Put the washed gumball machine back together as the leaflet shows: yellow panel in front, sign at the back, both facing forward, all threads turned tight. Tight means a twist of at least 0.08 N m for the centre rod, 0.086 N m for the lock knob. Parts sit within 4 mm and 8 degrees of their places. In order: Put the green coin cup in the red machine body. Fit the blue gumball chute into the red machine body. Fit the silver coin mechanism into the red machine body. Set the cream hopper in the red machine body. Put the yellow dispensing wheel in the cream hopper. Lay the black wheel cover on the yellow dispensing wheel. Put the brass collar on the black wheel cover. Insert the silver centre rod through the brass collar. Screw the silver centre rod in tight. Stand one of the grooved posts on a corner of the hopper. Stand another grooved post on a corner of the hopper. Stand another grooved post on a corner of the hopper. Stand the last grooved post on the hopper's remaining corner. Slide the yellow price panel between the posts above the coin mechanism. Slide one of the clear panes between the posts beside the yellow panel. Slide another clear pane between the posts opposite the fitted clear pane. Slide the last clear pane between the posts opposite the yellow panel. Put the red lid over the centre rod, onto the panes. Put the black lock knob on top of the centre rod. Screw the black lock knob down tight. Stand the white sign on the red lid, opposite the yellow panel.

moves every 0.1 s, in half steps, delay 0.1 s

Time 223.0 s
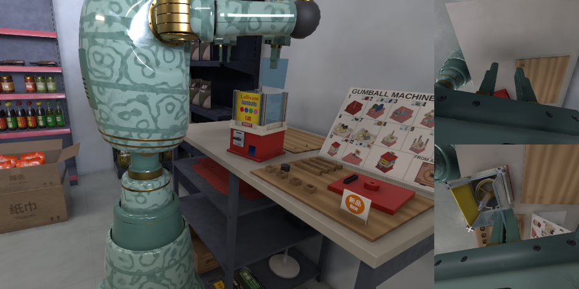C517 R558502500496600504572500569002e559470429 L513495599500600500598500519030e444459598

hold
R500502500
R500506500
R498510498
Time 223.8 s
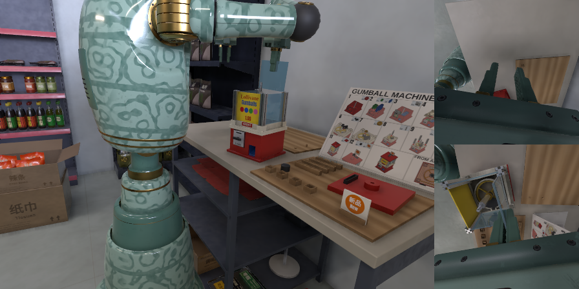C517 R558505500496600504572500569002e559472429 L513495599500600500598500519030e444459598

R500504498498500498500
R500504498496500498500
R498506502496500496500
R496508502496500496500
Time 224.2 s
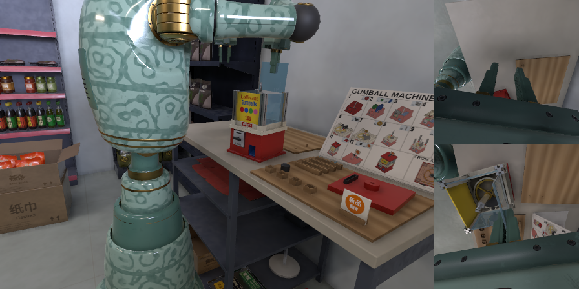C517 R558506500497600502572501569002e559473429 L513495599500600500598500519030e444459598

R496510502496500498500
R496510502496500498500
R498506502
hold
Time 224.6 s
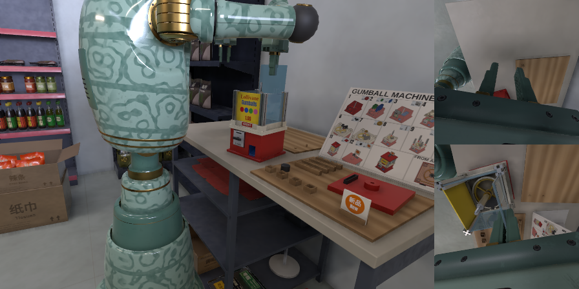C517 R558508500500600500572501569002e559473430 L513495599500600500598500519030e444459598

hold
R498518500
R498540500
R500564498
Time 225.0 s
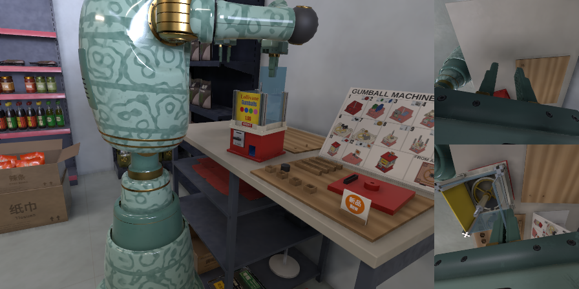C517 R557511501500600500572501569002e559474431 L513495599500600500598500519030e444459598

R500576498e494570495
R498578498e492570497
R498570500
R498554500
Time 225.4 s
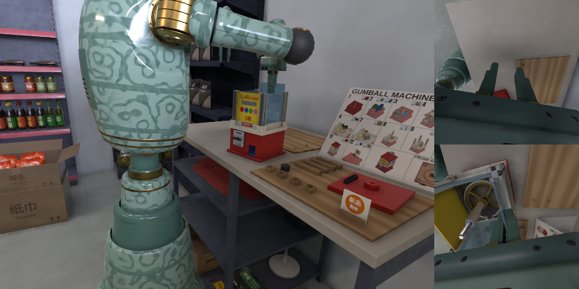C517 R558527500499600500573501569002e558487430 L513495599500600500598500519030e444459598

R500534500
R500516500
hold
hold
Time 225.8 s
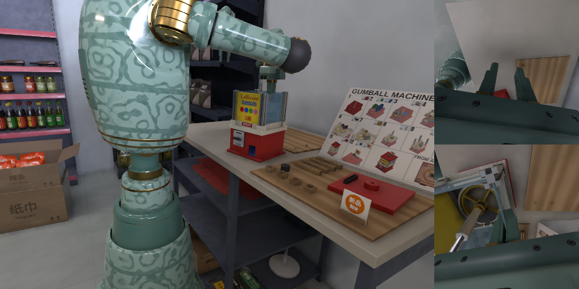C517 R558533501500600499572501569002e557493430 L513495599500600500598500519030e444459598

hold
R500500500500500500500
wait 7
R500500500500500500514
hold
hold
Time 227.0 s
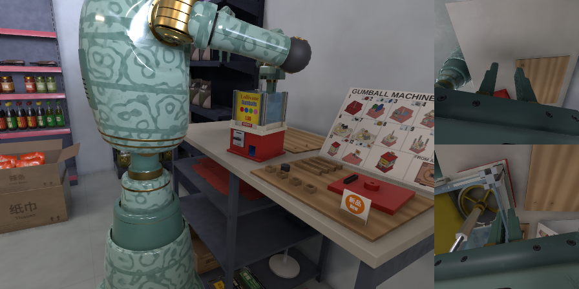C517 R558533501500600499572501569016e557493430 L513495599500600500598500519030e444459598

hold
R498494498
R498478498
R498458498502498500500
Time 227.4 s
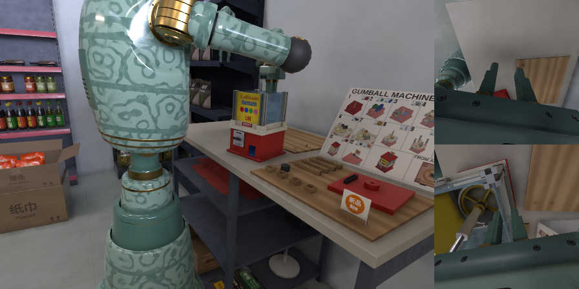C517 R558532501500600499572501569016e557493430 L513495599500600500598500519030e444459598

R498434498504498500500
R503418494506498501500
R515416476510496499500
R530434453514494500500
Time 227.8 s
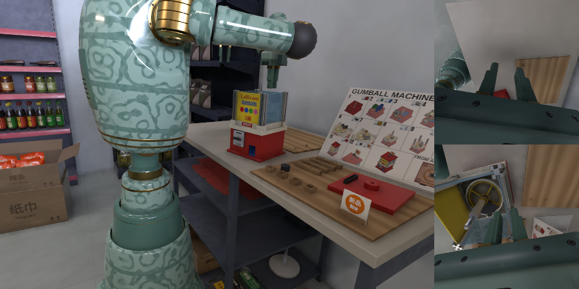C517 R558518500500600503571498570016e559484428 L513495599500600500598500519030e444459598

R540478432514492498500e503518422
R545522421510492497500e494550415
R548546415506492497500e486558416
R548552417502494496500e481552421
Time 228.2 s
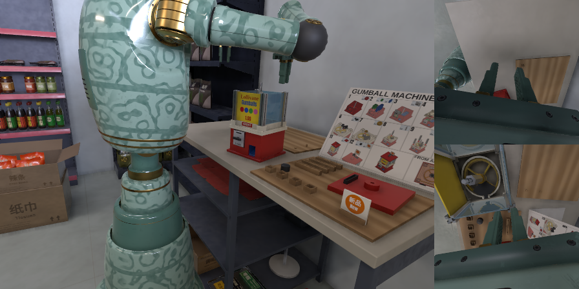C517 R567515485501599513567490573016e559485413 L513495599500600500598500519030e444459598

R548556417498494496500e478546429
R548556417496494496500e475540437
R548554415494492495500e473534440
R546552415492492497500e474530449
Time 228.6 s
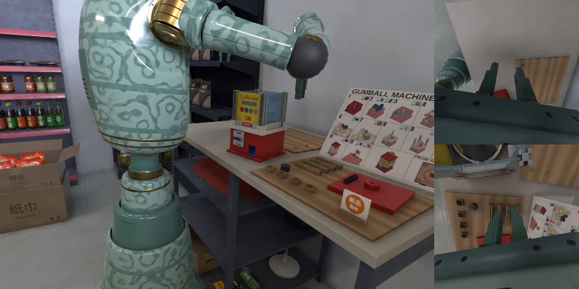C517 R578527468503599512563488577016e554496397 L513495599500600500598500519030e444459598

R546552415492494497500
R546554417492494497500
R546554417492494499500
R546552417492494501500
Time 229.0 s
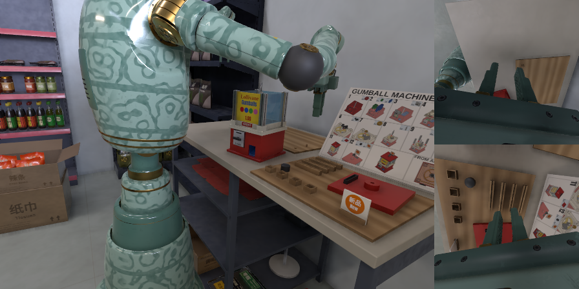C517 R588539450504600507559492580016e549501387 L513495599500600500598500519030e444459598

R546552415494492501500
R546552415494492499500
R546554417494494501500
R546554417494494501500
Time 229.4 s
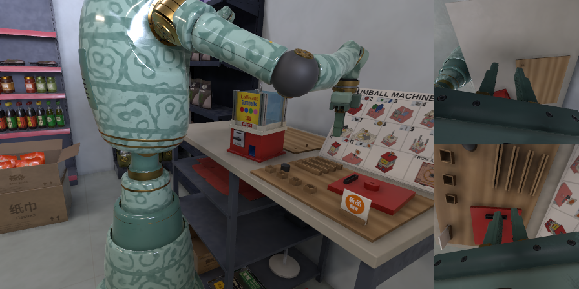C517 R598551432502600503554496584016e544504381 L513495599500600500598500519030e444459598

R546552417496492502500
R546550419498494502500
R540546428498494500500
R533538441498494500500
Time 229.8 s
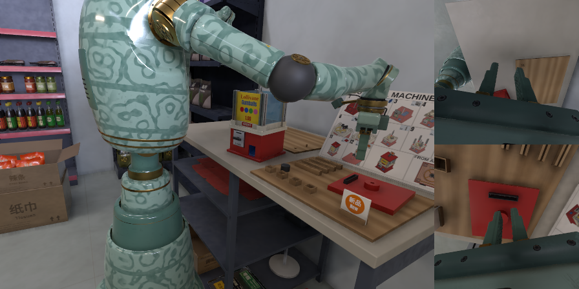C517 R608562414499600501551500586016e543507381 L513495599500600500598500519030e444459598

R525528457
R517518472
R509508489
hold
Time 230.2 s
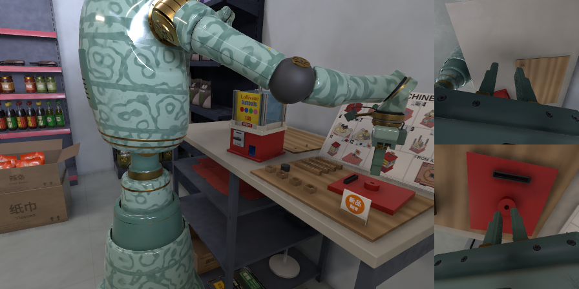C517 R612568406499600500549500587016e544508383 L513495599500600500598500519030e444459598

hold
hold
R498514500500498500540
R498530500
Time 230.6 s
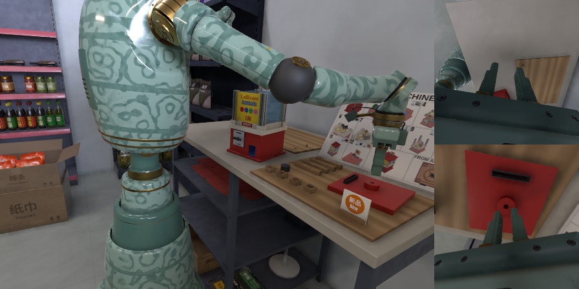C517 R613568406500600500548500587016e544508383 L513495599500600500598500519030e444459598

R498538502
R498536500
R498528500
R500520500
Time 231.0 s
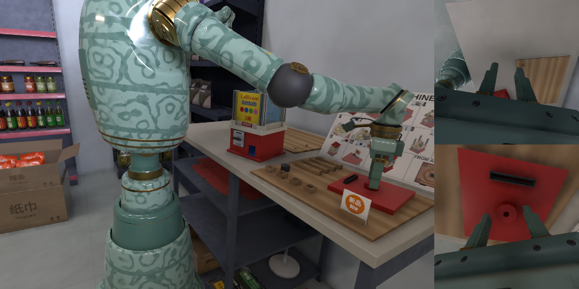C517 R612576406499600500548500588056e544510385 L513495599500600500598500519030e444459598

R500510500
hold
hold
hold
R500498500500502500460
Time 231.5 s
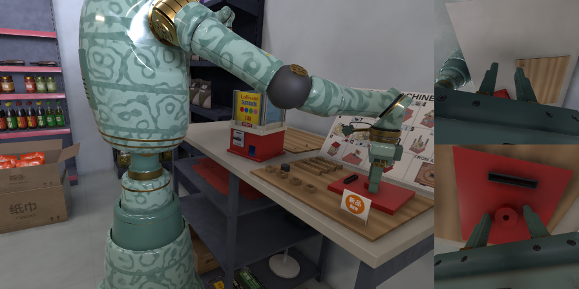C517 R612578406499600500548500588056e544511386 L513495599500600500598500519030e444459598

R500500500500502500460
R498500500500500500461
hold
R500488500500502498500
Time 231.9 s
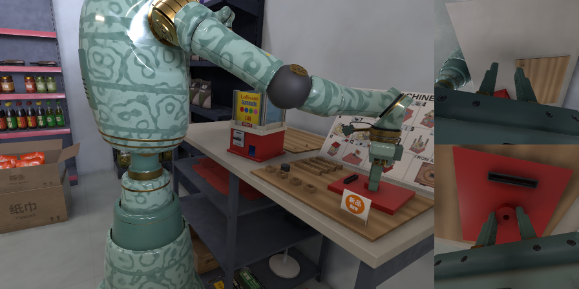C517 R612578406499600500548500588033e544511386 L513495599500600500598500519030e444459598

R500470500500506498500
R500444500502514496500
R500420500503522494500
R500404502505528493500
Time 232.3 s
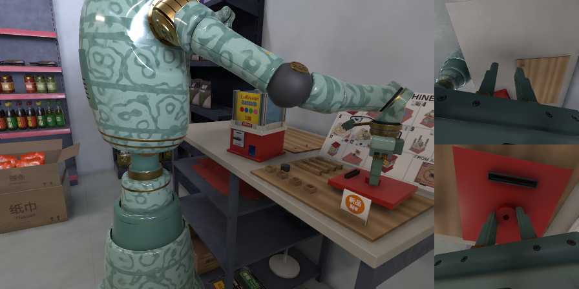C517 R613572406501600501553499585033e543510383 L513495599500600500598500519030e444459598

R497394506507532491500
R488392515509536491500
R476396531509536493500
R464408550510536497500
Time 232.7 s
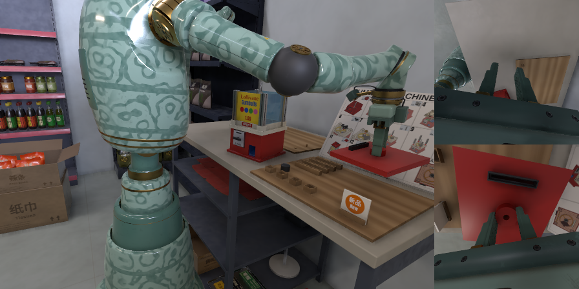C517 R612551408509600504571491570033e542502374 L513495599500600500598500519030e444459598

R452426565512534501500
R443440576512534503500
R438450581509536505500
R436454583509536509500
